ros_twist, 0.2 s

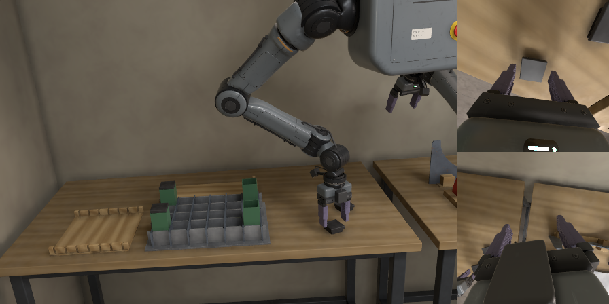R 408 -210 290, 43 4 -90, 15 -99 2, 94. L 104 172 40, 0 0 -100, 20 -98 0, 68. Base. Camera -1074 648 742, 93 -13 -34, -16 -98 -8

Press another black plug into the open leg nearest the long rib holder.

right_twist: {linear: {x: 0.000, y: 0.000, z: 0.000}, angular: {x: 0.00, y: 0.00, z: 0.00}}
right_gripper: {position: 0.094}
left_twist: {linear: {x: 0.001, y: 0.000, z: -0.042}, angular: {x: -0.03, y: 0.00, z: 0.00}}
left_gripper: {position: 0.068}
cmd_vel: {linear: {x: 0.000, y: 0.000}, angular: {z: 0.00}}
